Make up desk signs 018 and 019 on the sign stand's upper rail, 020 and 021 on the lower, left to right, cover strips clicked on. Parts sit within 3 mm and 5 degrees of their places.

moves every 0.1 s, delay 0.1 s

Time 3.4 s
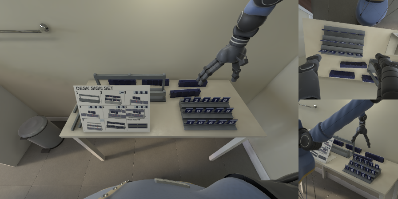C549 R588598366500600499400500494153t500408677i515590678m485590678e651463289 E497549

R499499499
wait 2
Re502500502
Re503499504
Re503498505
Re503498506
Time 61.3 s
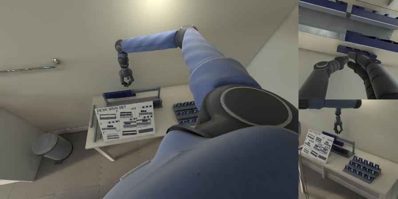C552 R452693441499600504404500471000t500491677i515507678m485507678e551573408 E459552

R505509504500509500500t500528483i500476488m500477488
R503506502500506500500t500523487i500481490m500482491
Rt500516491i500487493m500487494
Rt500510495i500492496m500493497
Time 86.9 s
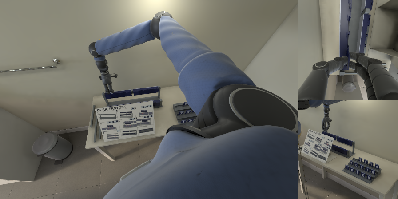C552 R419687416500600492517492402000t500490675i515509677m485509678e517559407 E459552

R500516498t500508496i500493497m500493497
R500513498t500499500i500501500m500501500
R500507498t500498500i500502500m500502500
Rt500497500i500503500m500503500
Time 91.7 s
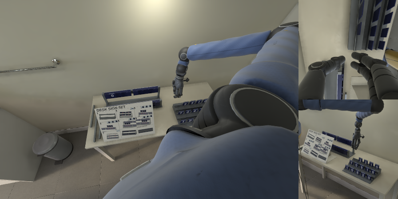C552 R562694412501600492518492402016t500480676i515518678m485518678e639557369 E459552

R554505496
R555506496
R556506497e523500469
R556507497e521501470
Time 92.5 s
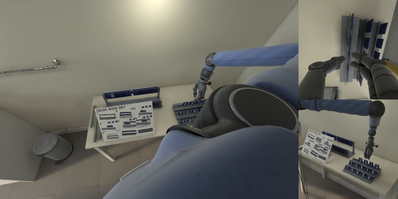C552 R608703411501600492518492402016t500480676i515518678m485518678e659557344 E459552

R524508500
R512503500
R503499499
hold
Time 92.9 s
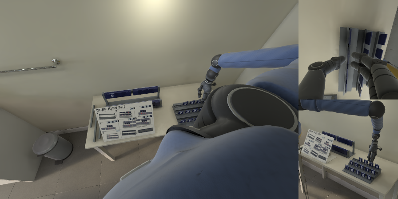C552 R617706411501600493518493402016t500480676i515518678m485518678e660556341 E459552

hold
R499506497
R499514496t500504500i500497500m500497500
R499517497i500496500m500496500
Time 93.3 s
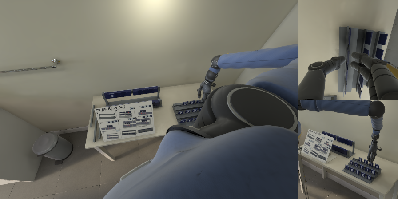C552 R617708411501600493518493402016t500480676i515518678m485518678e660556342 E459552

R499514499t500505500i500496500
R499507499t500505500i500496500m500496500
Rt500504500i500496500m500496500
Rt500505500i500496500
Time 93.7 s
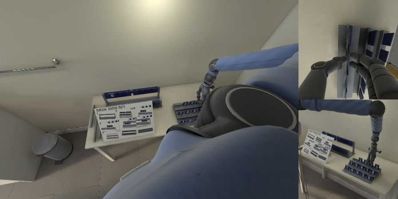C552 R617714410502600493518493402005t500486676i515514678m485513678e658556345 E459552

R500498498t500505500i500495500m500496500
Rt500499500i500499500m500499500
Rt500511494i500491496m500491496
R500498499t500524487i500482491m500482491
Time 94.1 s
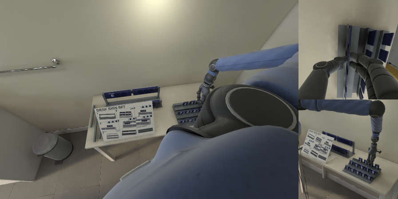C552 R617713411502600493518493402002t500487677i515512678m485512678e658556346 E459552

R500492498t500533480i500475487m500475487
R500486498
R500483498i500475487m500475487
R499481499e503502495
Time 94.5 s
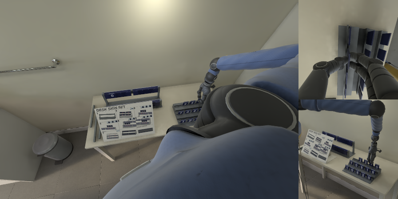C552 R617710410501600493518493402000t500491675i515510677m485510677e659556344 E459552

R498476501e504502493
R495472505e503502495
R484472511
R471475516
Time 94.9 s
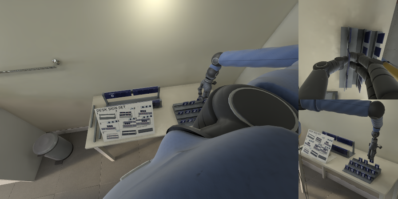C552 R615700412501600493518493402000t500491675i515510677m485510677e662556339 E459552

R457480515
R448486510
R445490504
R445491500
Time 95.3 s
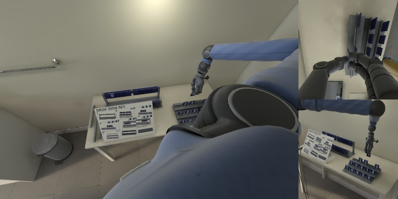C552 R597693418502600493518493402000t500491675i515510677m485510677e656556348 E459552

R445492498
R445493497
R446494497499500501500
R445494497
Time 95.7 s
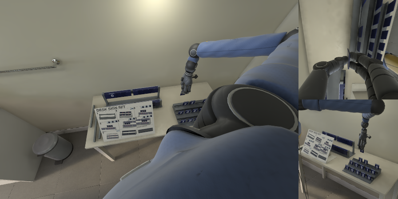C552 R573691418502600493518493402000t500491675i515510677m485510677e647556360 E459552

R445494497
R445494496e469499531
R445494495e467498531
R445494496e464497531
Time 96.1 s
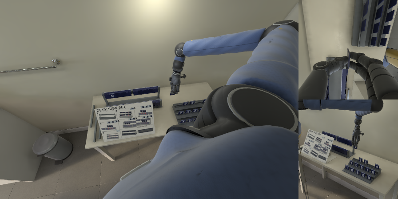C552 R553689417501600493518492402000t500491675i515510677m485510677e635557373 E459552

R446495496e462499530
R446494495e460499529
R445495495
R445495495
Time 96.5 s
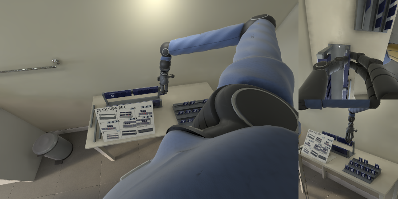C552 R526688415502600493518492402000t500491675i515510677m485510677e618556386 E459552

R446495495
R446494495
R445494496500500501500e455498521
R445495496
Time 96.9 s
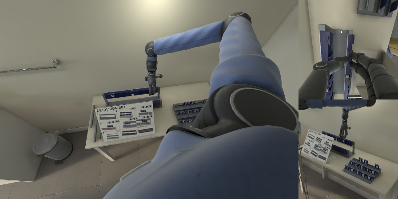C552 R503686414501600492518492402000t500491675i515510677m485510677e600556397 E459552

R445495496
R446495496
R447495496
R447495496500501501500e450500513
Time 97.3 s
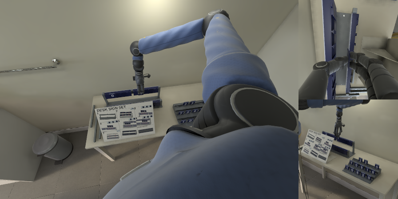C552 R480685413501600492518492402000t500491675i515510677m485510677e579556404 E459552

R446495497
R446495499500500501500
R446496499
R446496501
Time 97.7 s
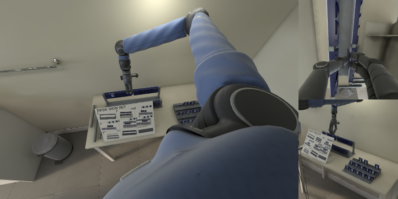C552 R457683413500600492517492402000t500491675i515510677m485510677e558556409 E459552

R448497504t500529482
R453498506e452501501
R464498506e461500500
R476497504e474503500
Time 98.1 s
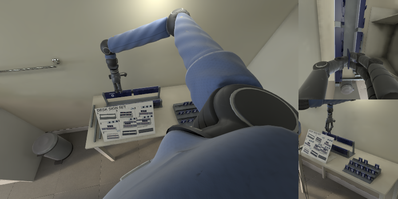C552 R436683415501600491517491402000t500490675i515510677m485510677e537556409 E459552

R489498501
hold
hold
R500498499500500500500
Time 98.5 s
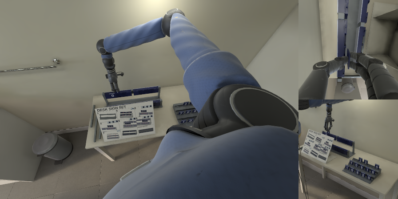C552 R432683416500600492517492402000t500490675i515510677m485510677e531557409 E459552

hold
hold
R499499501
R500499504
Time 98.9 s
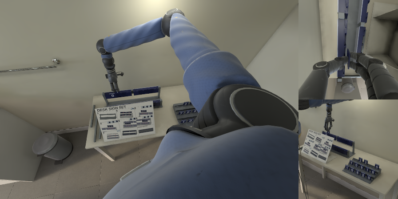C552 R431683416500600492517492402000t500490675i515510677m485510677e530557409 E459552

R500501505500501499500
R500502504
R499502502
R499502499
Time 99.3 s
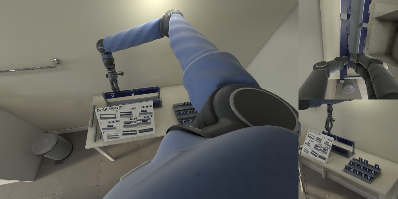C552 R431684419501600491516491402000t500490675i515510677m485510677e529557409 E459552

R500502498
R500502498
R500502498
R500503498
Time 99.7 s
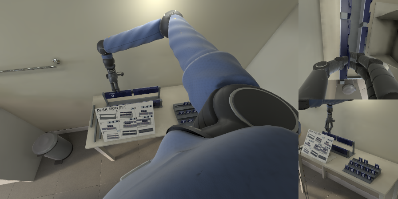C552 R431686419501600491516491402000t500490675i515510677m485510677e529558409 E459552

hold
hold
hold
R500505499
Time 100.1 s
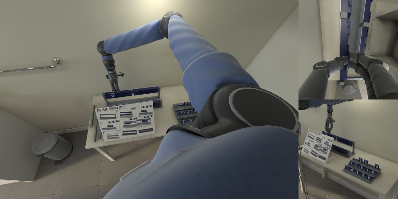C552 R431687419501600492516491402000t500490675i515510677m485510677e529559409 E459552

R499512499t500522488i500480490m500481491
R500515498t500508496i500493497m500493497
R500512499t500499500i500501500m500501500
R500507499t500498500i500502500m500502500
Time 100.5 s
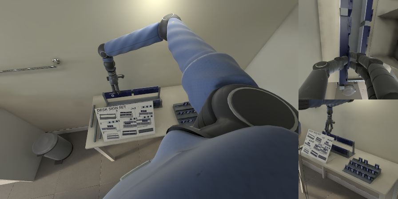C552 R431692419501600491516491402000t500489676i515510677m485511677e527561409 E459552

Rt500497500i500503500m500503500
Rt500496500i500504500m500504500
Rt500493500i500506500m500506500
Rt500492501m500504500
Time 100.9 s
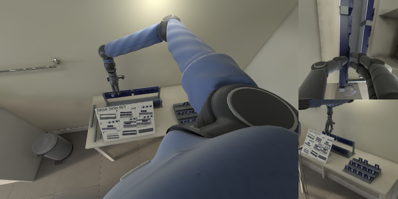C552 R431693419501600492516492402005t500487675i515514678m485514677e527563408 E459552

Rt500491501
Rt500493502m500501501
Rt500494502
Rt500495502
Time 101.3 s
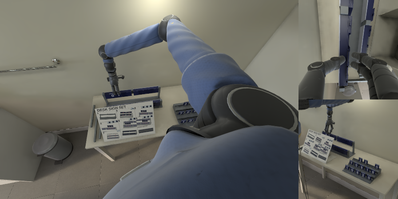C552 R431693419501600492516492402016t500480676i515519678m485518678e527563409 E459552

R501497498
R502489498
R506481498t500498501
R517478497t500503500
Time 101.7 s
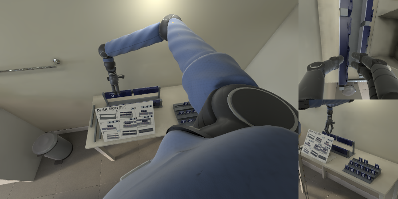C552 R432691419501600492516492402021t500476677i515519678m485518678e528562408 E459552

R531482496t500504499e530489502
R544489494t500504499e542493501
R551495493500500500500e549496499
R554499493e549500498
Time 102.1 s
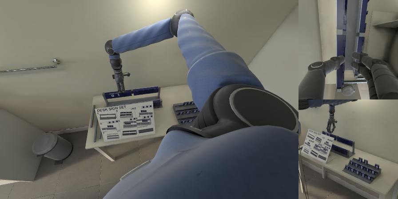C552 R446685417501600492516492402017t500479677i515519678m485518678e542557410 E459552

R554500492e549501496
R554503491e548500494
R553504492
R553504492
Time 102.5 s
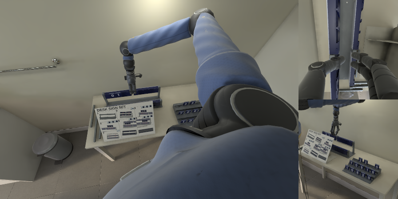C552 R469686414501600492516492402017t500480677i515519678m485518678e563556408 E459552

R555505491
R554504491
R554505491
R553505492
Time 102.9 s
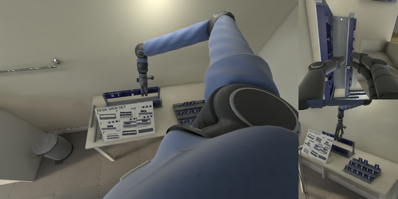C552 R492689411501600492516492402017t500480677i515519678m485518678e585557402 E459552

R553505492e546499480
R553505491e545499478
R553504491e547500475
R554504491501500500500e545502473
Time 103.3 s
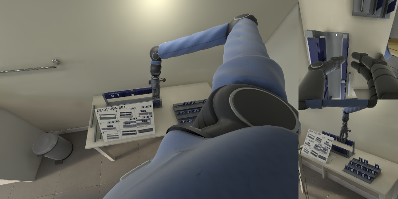C552 R515692408501600492516492402017t500480677i515519678m485518678e606558394 E459552

R554505491e543501472
R554505492
R553505491500499499500
R553504491
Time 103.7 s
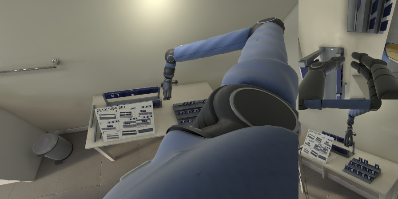C552 R538694405500600493517493402017t500480677i515519678m485518678e625557381 E459552

R553505492
R553505492
R552505492
R553505492
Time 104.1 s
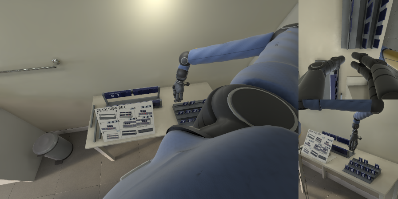C552 R561697402501600492518492402017t500480677i515519678m485518678e641557367 E459552

R553505491
R553505491e528498463
R554505491e526500463
R554505492501500500500e523498465
